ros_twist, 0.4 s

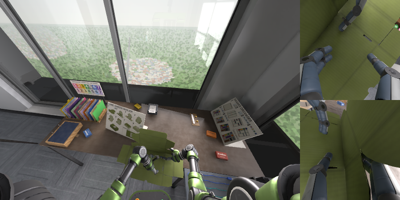R 447 -131 41, 48 79 -39, 85 -32 42, 51, tips 0 -55 152, 12 14 146, -12 13 147. L 349 -43 40, 20 -36 -91, -93 -36 -6, 87, tips 0 52 146, 12 -51 147, -12 -52 146. Base. Camera 116 -3 973, 73 -1 -69, -2 -100 0

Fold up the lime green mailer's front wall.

right_twist: {linear: {x: -0.001, y: 0.000, z: 0.001}, angular: {x: 0.00, y: 0.00, z: 0.00}}
right_gripper: {position: 0.049}
right_thumb: {thumb_x: 0.000, thumb_y: 0.000, thumb_z: 0.000}
right_index: {index_x: 0.000, index_y: 0.000, index_z: 0.000}
right_middle: {middle_x: 0.000, middle_y: 0.000, middle_z: 0.000}
left_twist: {linear: {x: -0.128, y: 0.054, z: 0.015}, angular: {x: -0.17, y: -0.55, z: -0.04}}
left_gripper: {position: 0.068}
left_thumb: {thumb_x: 0.000, thumb_y: -0.019, thumb_z: -0.001}
left_index: {index_x: 0.000, index_y: 0.014, index_z: 0.000}
left_middle: {middle_x: 0.000, middle_y: 0.013, middle_z: 0.000}
cmd_vel: {linear: {x: 0.000, y: 0.000}, angular: {z: 0.000}}
